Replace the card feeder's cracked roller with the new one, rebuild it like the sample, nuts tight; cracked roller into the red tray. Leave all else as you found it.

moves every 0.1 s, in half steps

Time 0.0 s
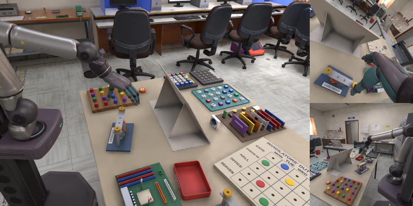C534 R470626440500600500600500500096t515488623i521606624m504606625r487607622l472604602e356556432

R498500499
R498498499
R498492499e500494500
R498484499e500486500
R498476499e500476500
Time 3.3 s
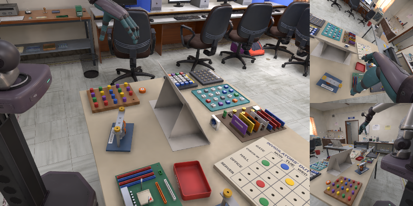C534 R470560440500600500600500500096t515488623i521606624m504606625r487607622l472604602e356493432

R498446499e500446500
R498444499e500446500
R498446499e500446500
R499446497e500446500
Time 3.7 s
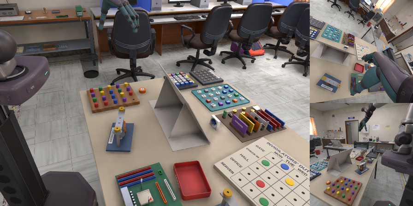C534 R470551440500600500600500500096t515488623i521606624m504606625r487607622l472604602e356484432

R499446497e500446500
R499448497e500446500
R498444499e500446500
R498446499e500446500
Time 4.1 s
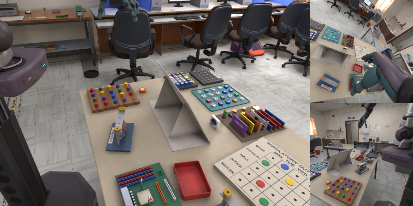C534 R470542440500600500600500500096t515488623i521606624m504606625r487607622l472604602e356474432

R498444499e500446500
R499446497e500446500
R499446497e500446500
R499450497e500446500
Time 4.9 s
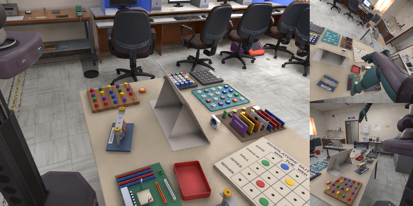C534 R470527440500600500600500500096t515488623i521606624m504606625r487607622l472604602e356457432

hold
hold
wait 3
R498498499i501500500r500495501
Rm501500500r500472499l501485506
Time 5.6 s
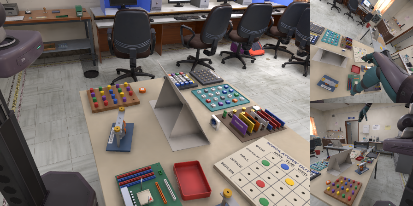C534 R470526440500600500600500500096t515488623i521606624m504606625r487606622l472604602e356456432

Ri502500500m502500500r501440477l505454502
Rr502442452l507437477
Rr505467448l506453454
Rr502492471l504482458
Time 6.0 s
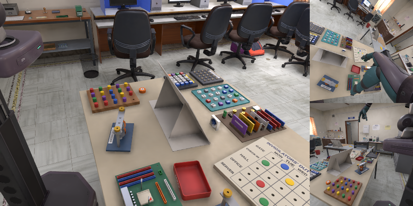C534 R470526440500600500600500500096t515488623i523605624m506606625r490540578l478539582e356456432

Rr500500489
Rl501500496
Rr500500497l501500497
R500502496r500500498l501500498
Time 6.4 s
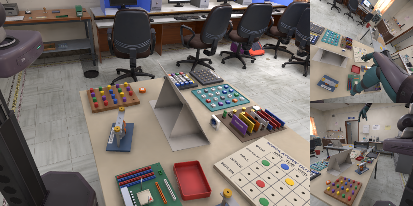C534 R470526440500600500600500500096t515488623i523606624m506606625r490540567l479538561e356456432

R504512489495500502500
R508524479490500503500
R513536471485500505500
R517550461480498507500
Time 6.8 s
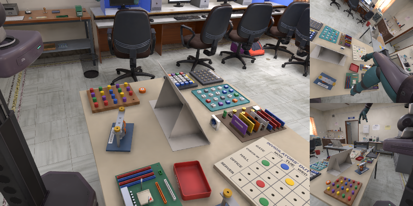C534 R472531437498600494600502500096t515488623i523606624m506606625r490540566l479539560e359455433

R518562453475498510500
R519574443470496512500
R520584437466494515500
R518594430464490516500
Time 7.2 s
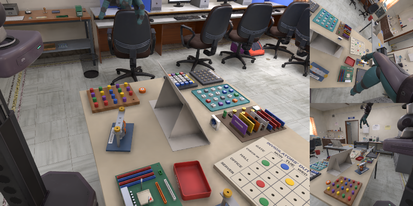C534 R475543427490597476599510502096t515488623i523606624m506606625r490540566l479539560e369455435

R518602425461486519500
R513610420457482522500
R508616417457478524500
R500622416456474526500
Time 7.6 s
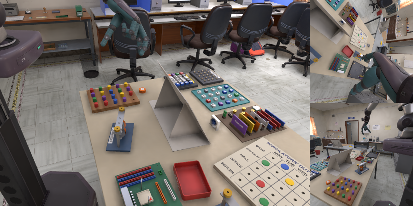C534 R477562412482586452597525508096t515488623i523606624m506606625r490540566l479539560e386458438

R493628416456470531500e615540518
R484634419459464536500e618550515
R480632424464462533500e615556513
R490610441482466514500
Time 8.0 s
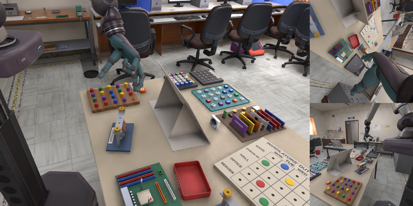C534 R475584398479568430587546518096t515488623i523606624m506606625r490540566l479539560e406466441

R503580463501474492500
R510554485519480479500
R504542501530484477500e530526535
R504534523536482479500e528526540
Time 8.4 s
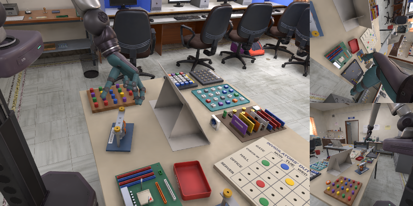C534 R477595395494576435588535533096t515488623i523606624m506606625r490540566l479539560e415472445

R506528545538480484500e526530550
R507518560539476487500e524532556
R501508566540476491500e519532556
R491502569540478496500e516532555
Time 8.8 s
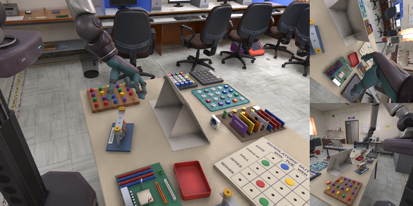C534 R479599406507589454584519551096t515488623i523606624m506606625r490540566l479539560e419477454

R483496568540478500500e514532554
R477490566539480504500e512532554
R472484564536482507500e506530552
R467480560533484508500e503528548
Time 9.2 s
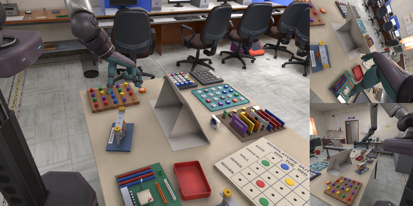C534 R475597419509597476577509563096t515488623i523606624m506606625r490540566l479539560e421482464

R464478555531486509500e503526544
R465476549526488510500e502524539
R467478543524488511500e502522535
R469478537520490510500e499520530
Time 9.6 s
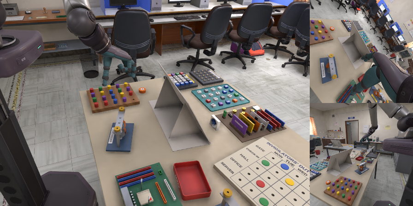C534 R470594428505600491572503570096t515488623i523606624m506606625r490540566l479539560e421486471

R473480531518492509500e500518523
R478482524514494508500e499512519
R484488515511496506500e501510513
R488492508e501506509
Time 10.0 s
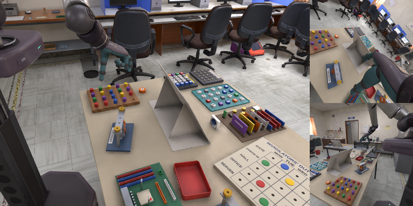C534 R466591433501600499569500572096t515488623i523606624m506606625r490540566l479539560e420488475

hold
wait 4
R495498496
hold
hold
